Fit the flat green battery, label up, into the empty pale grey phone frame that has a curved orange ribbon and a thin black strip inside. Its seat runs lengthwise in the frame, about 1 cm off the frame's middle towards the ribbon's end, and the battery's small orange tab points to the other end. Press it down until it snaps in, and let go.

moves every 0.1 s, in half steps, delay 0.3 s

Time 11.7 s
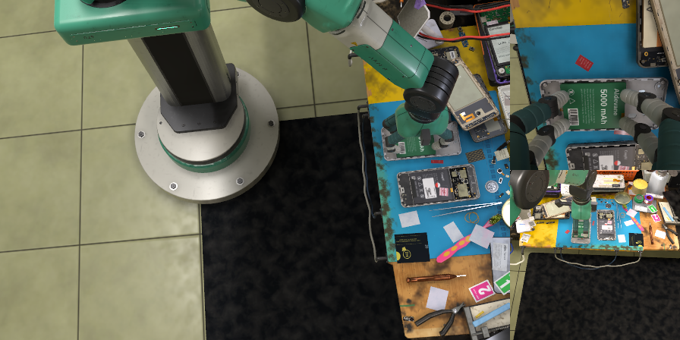C572 R539822360501600499600500506057t518464646i518536647m482536647r482461647e482716386

hold
R500506500t500531490i500454481m500453481r500549481
R500502500t500515497i500474493m500474493r500528493
R500500500t500495500i500502500m500502500r500501500
R500498500t500487500i500513500m500513500r500490500
R500486500t500485500i500515500m500515500r500488500
R497472501t500495500i500508500m500508500r500494500
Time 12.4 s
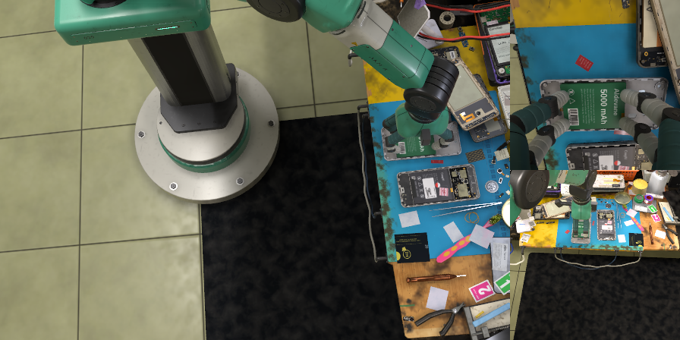C572 R539822360500600499600500506057t518463646i518537647m482537647r482461647e482716386

R495454502t500493500i500509499m500509499r500491499
R489442506i500506500m500506500r500494500
R479434509t500490500i500510500m500510500r500490500
R471438512t500497500i500504500m500504500r500496500
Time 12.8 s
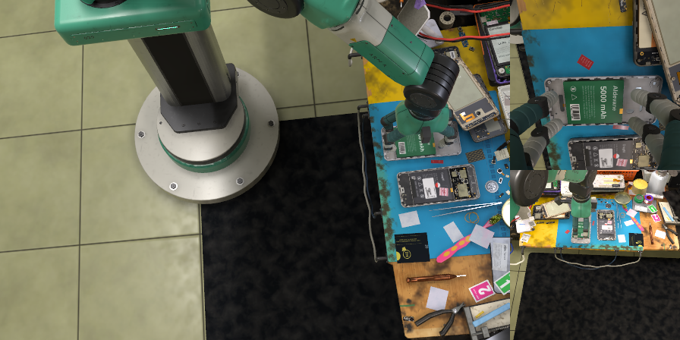C572 R538817360501600499600499506080t518452646i518548647m482548647r482452647e481711387

R474452511t500493500i500507500m500507500r500493500
R481470510
R490484504
hold
